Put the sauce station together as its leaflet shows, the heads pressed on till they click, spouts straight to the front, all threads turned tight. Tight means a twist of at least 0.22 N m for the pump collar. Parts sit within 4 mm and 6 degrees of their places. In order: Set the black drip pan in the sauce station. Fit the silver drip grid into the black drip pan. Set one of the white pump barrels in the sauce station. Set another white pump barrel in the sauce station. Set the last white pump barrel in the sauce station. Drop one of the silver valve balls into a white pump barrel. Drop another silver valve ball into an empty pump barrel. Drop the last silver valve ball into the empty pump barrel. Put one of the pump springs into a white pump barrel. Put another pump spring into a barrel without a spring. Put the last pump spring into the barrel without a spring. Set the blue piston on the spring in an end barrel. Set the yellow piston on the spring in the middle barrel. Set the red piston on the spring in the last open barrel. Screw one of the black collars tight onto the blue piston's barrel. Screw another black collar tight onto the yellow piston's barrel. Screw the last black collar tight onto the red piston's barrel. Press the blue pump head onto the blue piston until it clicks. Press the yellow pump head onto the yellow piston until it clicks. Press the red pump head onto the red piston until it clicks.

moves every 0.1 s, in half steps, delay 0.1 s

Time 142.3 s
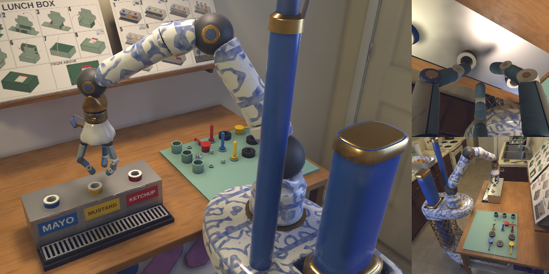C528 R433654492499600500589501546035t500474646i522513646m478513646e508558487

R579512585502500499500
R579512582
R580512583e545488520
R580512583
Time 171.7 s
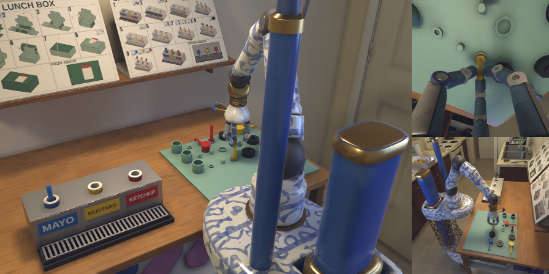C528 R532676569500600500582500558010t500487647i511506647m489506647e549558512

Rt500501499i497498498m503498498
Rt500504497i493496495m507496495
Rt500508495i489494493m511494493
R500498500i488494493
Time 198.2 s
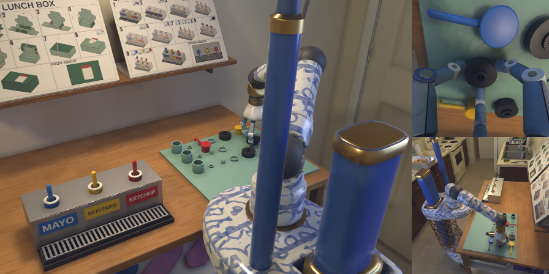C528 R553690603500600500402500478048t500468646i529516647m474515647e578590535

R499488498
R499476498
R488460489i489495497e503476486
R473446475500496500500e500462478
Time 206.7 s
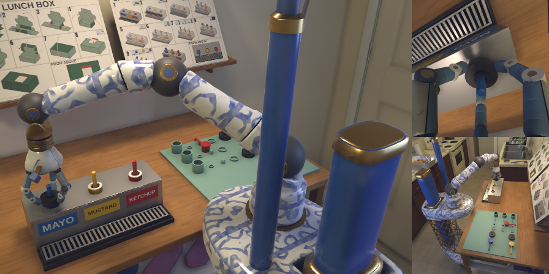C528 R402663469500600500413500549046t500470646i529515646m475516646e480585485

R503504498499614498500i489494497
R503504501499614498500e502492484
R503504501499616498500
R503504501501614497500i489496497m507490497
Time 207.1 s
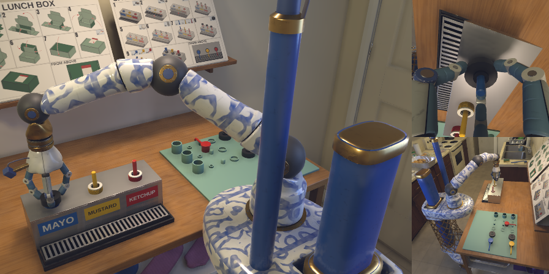C528 R402663469500600500477500597046t500469646i529514646m475516646e481583481

R503504501501614497500
R503504501499614498500e500494486
R503504501499616498500
R503504501499614498500
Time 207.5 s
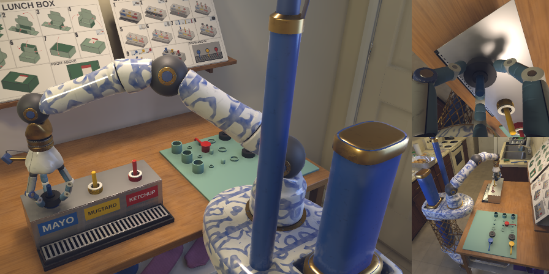C528 R402663469500600499556501583046t500468646i528514645m474514646e481581477

R503504501501614497500i490498498m508493498
R504508499501610497500e499494460
R506510501501588497500e497496427
R504510502501566497500e495504402
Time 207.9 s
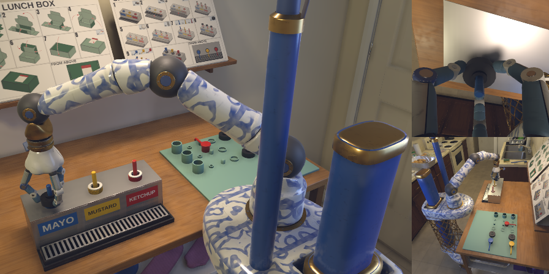C528 R402663469500600499598500518046t500467646i527514645m473513646e481580471

R502510503501554497500i493498499m510495498e491522393
R503510505502552499500e487540388
R502506503502540499500e488548407
R501504502502520499500i495498499m512496497
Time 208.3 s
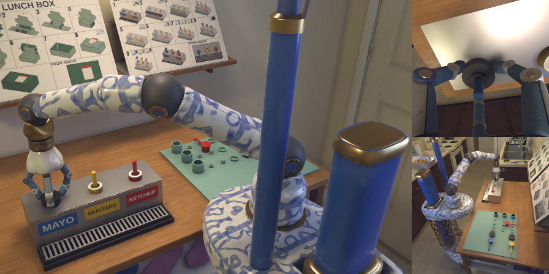C528 R402663469500600499598500479046t500467646i525514646m472513647e480583451

R502506503502506499500
Ri494496498m511494496
hold
Rt500506498i497498499m506497498
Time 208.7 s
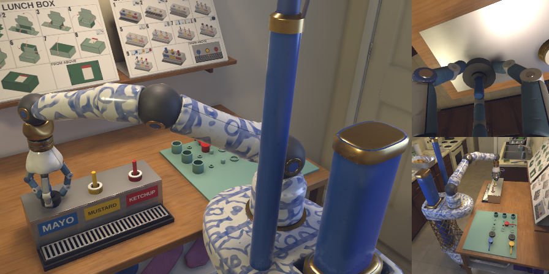C528 R402663469500600499597500474046t500467646i526514646m472513646e479587445

Rt500501500i499500500m501500500
Rt500499500i501501500m500501500
Rt500499500i502501500m499501500
Rt500498500i503501500m499501500
Rt500498500i503502500m499501500
R500500500t500495500i506503500m496504500
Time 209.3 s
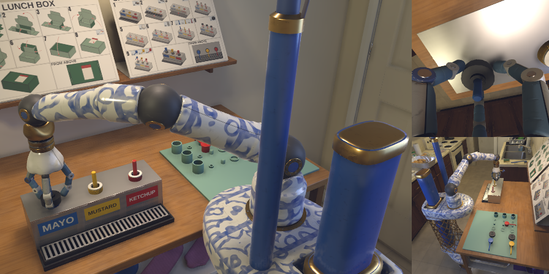C528 R402663469500600499597500474051t500465646i527515646m469515647e479587445

Ri505503501m496505500
Rt500498500m498504500
hold
R500498500500478500500i501501500
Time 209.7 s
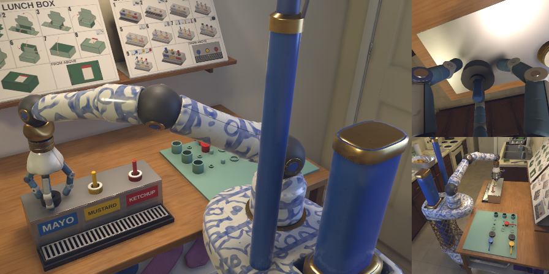C528 R402663469500600500597500474062t500460647i533518647m465519647e479587445

R500500500500436500500
R500500500501402502500
R501500502501388502500e503490512
R500498500498386501500
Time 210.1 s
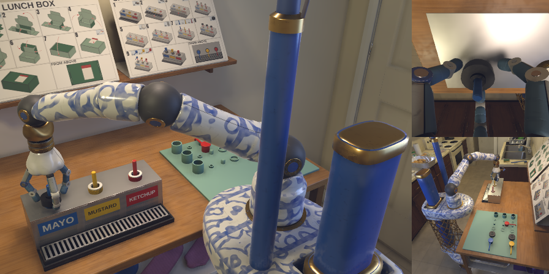C528 R402663469500600500599500514062t500461647i534519647m466520647e479586446

R500500500498386501500
R500500500500386500500
R502500499500386500500
R500500500500388500500
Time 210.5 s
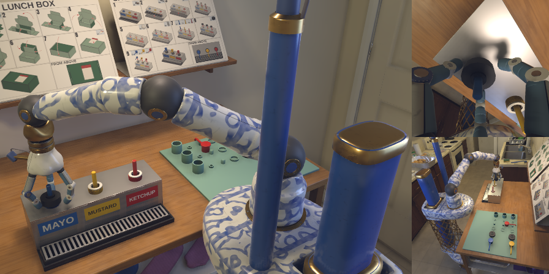C528 R402664469500600500556500583062t500461647i534519647m466520647e479584450

R500500500498388501500
R500500500498388501500e503492512
R501500502499388503500
R502500499501386502500
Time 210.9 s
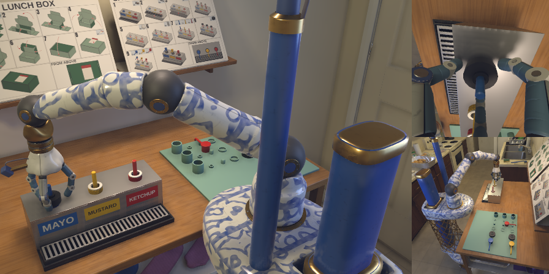C528 R402664469501600500477500597062t500461647i534519647m466520647e480582454

R500500500500386500500
R500500500500386500500
R500500500500386500500
R502498499500388500500
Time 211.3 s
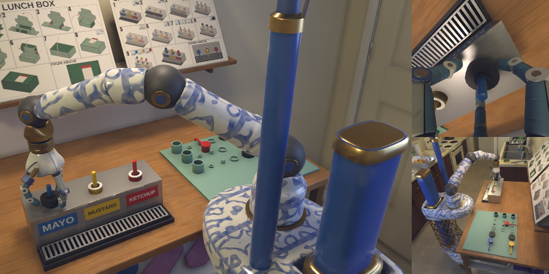C528 R402664469500600500413500549062t500461647i534519647m466520647e480581458

R500498500500388500500
R500500500498388501500
R500500500498386501500
R500500500500386500500e501500516
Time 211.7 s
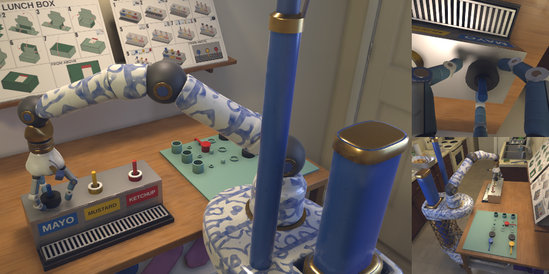C528 R402664469500600500405500470062t500461647i534519647m466520647e481580463

R500500500501386502500
R502502499500388500500
R502500499500386500500
R500500500500388500500
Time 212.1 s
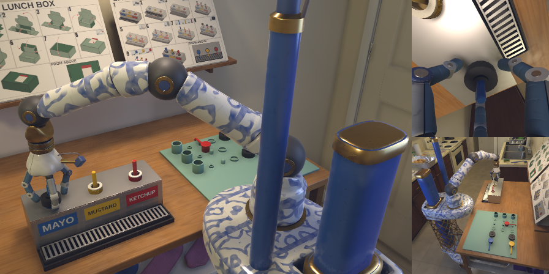C528 R402664469500600500458500409062t500461647i534519647m466520647e481579467

R500500500501388502500
R500500500499388503500
R500500500498386501500
R500500500500386500500
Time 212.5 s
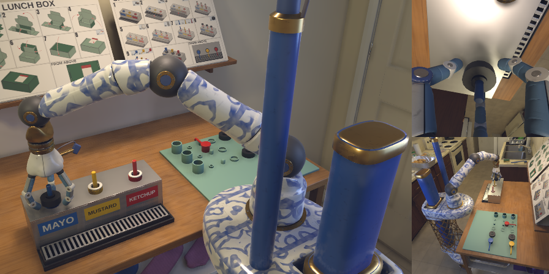C528 R402664469499600500538500408062t500461647i534519647m466520647e481580472

R500500500501386502500e500506514
R500498500501396502500
R502498499500414500500
R500500500500428500500
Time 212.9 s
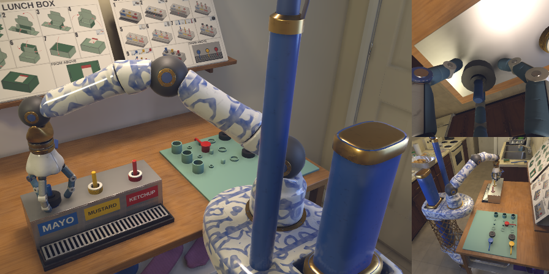C528 R402664469500600500593500464062t500461647i534519647m466520647e481581476

R500502500500438500500e498510530
R500500500500462500500
R499498503498486501500
hold
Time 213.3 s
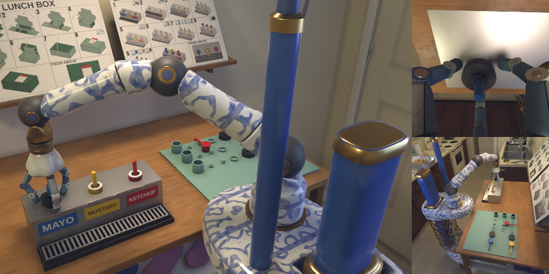C528 R402664469500600500600500507062t500461647i534519647m466520647e480583481

R502500499500500500500
Rt500503500i497499500m503498500
Rt500505500i496497500m505497500
R500498500t500505500i496497500
Rt500505500i496497500m505497500
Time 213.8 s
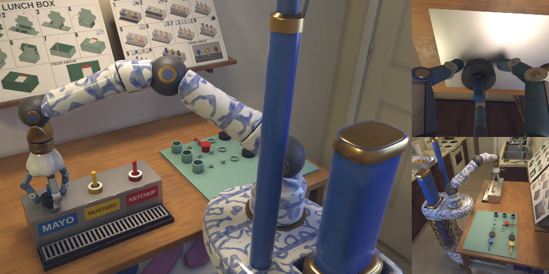C528 R402665469500600500600500508057t500463647i532518647m468518647e480583481

Rt500499500i495498500m505497500
Rt500499500i495498500m505497500
Ri495498500m505497500
Rt500502499i498499499m502499499
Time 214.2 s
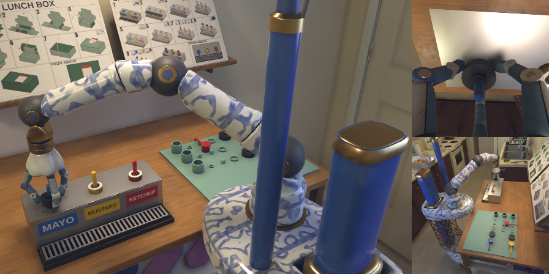C528 R402664469500600500600500508048t500464647i527515647m474515647e480583481

Rt500506499i494497498m506497498
Rt500509498i490494496m511494496
R500500500500508500500t500509498i488494496m512493495
R500500500500546500500
R500500500500588500500
R501500502500610500500
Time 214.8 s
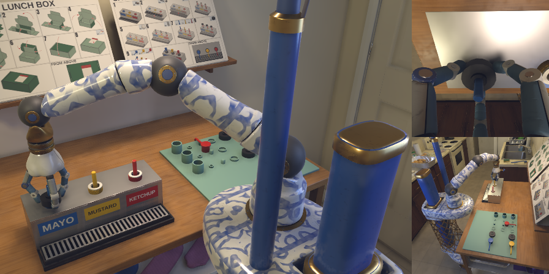C528 R402664469500600500600500495045t500466646i526515646m475515647e480583480

R501500502499614498500i489494496
R501500502499614498500
R501500502501612497500
R502500503501612497500
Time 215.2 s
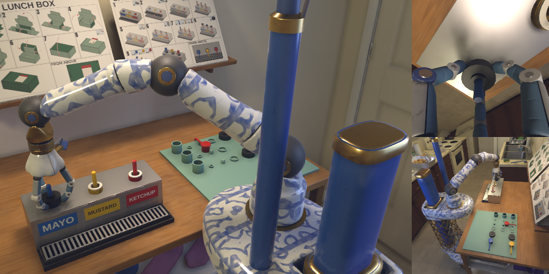C528 R402665469499600499565500424045t500467646i525515646m474514647e481581476

R502500503502614499500
R503500505500614500500
R503502505499614498500
R503502505499614498500
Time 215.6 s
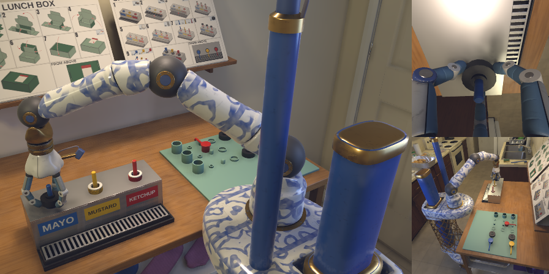C528 R402665469499600500488500401045t500468646i524516646m473515647e481580472

R505502504501614497500
R505502504501614497500
R505502504501614497500
R505502504499612498500
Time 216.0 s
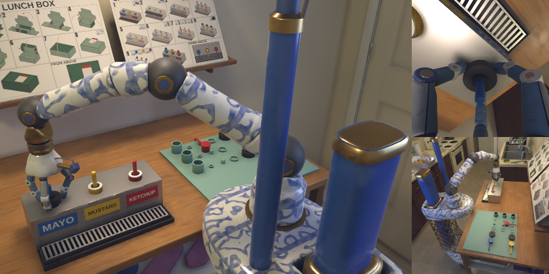C528 R401665469499600500419500442045t500469646i525517646m474517647e480580467

R507502503499614498500
R507502503501614497500m512491496
R506502501501614497500t500504499
R506502501499614498500m511491496
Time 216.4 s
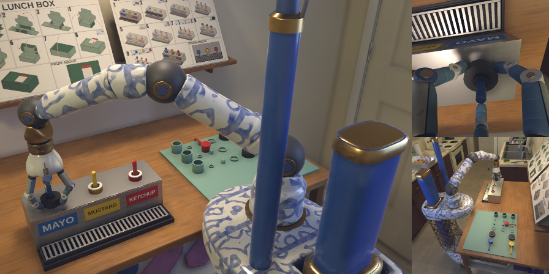C528 R401665469500600500402500520045t500469646i526517647m475517646e480580463

R506502501499614498500
R506502501501614497500t500505498i487493495
R506502501501612497500t500506498i486494496
R504502499499614498500
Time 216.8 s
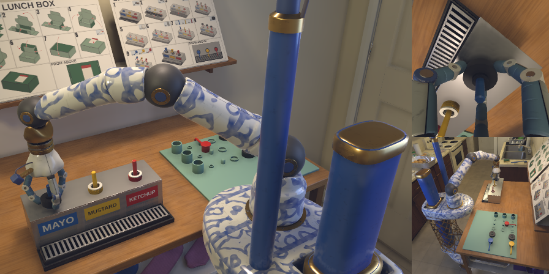C528 R401665469500600500449500586045t500468646i528515647m477517646e480581459

R504502499499614498500
R504502499501614497500i486496495m509492496e498510472
R504502499502614499500
R503502501502614499500
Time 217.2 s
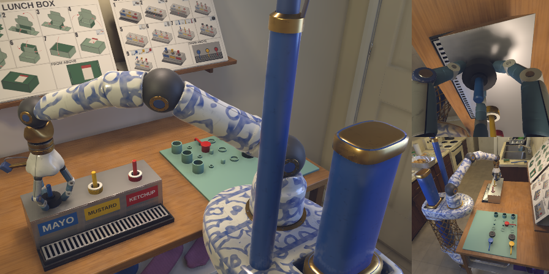C528 R402665469500600500528500596045t500467646i527515646m476515646e479582455

R503502501499612498500
R503504501499614498500
R503502501500612500500
R501502502502602499500m512495496
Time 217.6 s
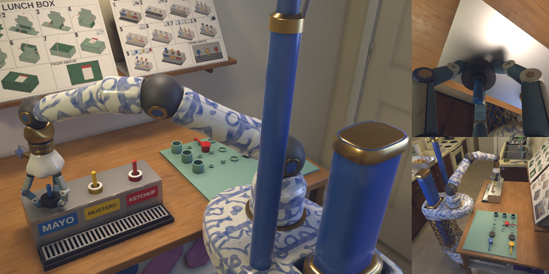C528 R402665469500600499590500544045t500466646i525515646m474514646e479584450

R501504502501594497500e497516481
R502502503501572497500e494524470
R501502504500538500500
Rt500508498i490495497m513496496
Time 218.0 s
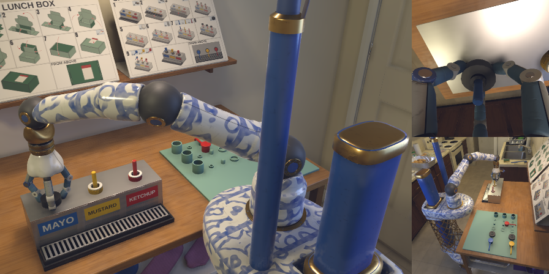C528 R402665469500600499598500479045t500467646i524516646m474514647e479587445

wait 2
R502502503t500504499i495497498m507497498
Rt500501500i499499500m501499500
Rt500499500i501500500m499500500
Rt500498500i501501500m499501500
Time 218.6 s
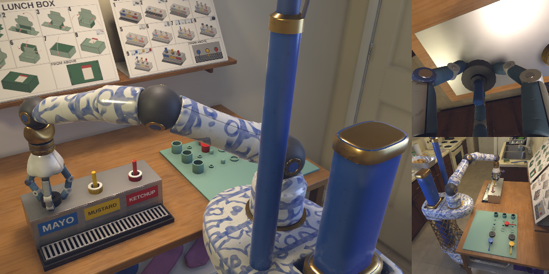C528 R402665469499600499597501474046t500467646i524516646m473515647e479587444

Rt500498500i502501500m499501500
Rt500497500i503502500m499501500
Rt500496500i507503500m495504499
Rt500497500i507502500
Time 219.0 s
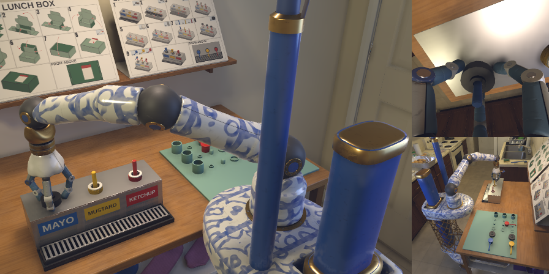C528 R402665469500600500597500474052t500464646i526517646m470516647e479587445

hold
Rm499501500
R500500500500480500500
R500498500500436500500
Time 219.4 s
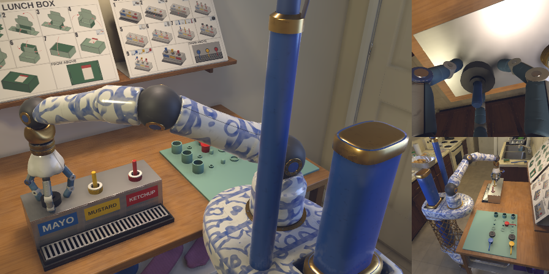C528 R402665469500600500597500474062t500461646i533519646m465520646e479587444

R500498500500402500500
R500498500500388500500
R500498500500386500500e502492513
R500498500499386503500
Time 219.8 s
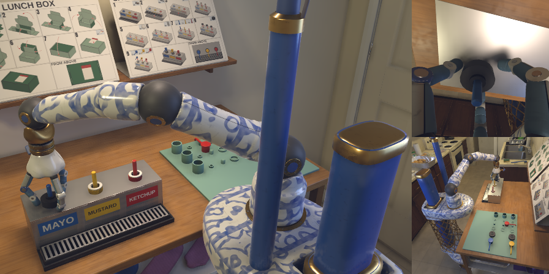C528 R402665469500600500594500534062t500461646i533519646m466520646e479586448

R500500500499386503500
R502500499500386500500
R500498500500388500500
R500498500500388500500
